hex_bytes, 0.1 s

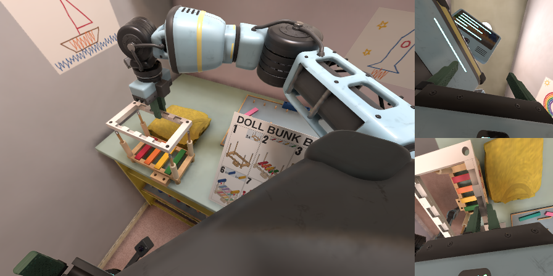R -147 345 396, 0 100 0, 44 0 90, 15. L -146 246 -9, 17 -98 10, -93 -13 35, 110. Base. Head -30 50. Camera 552, 0 76 64, 100 0 0

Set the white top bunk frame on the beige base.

8047FA811800800800FFE800800800800800800000800800800800800
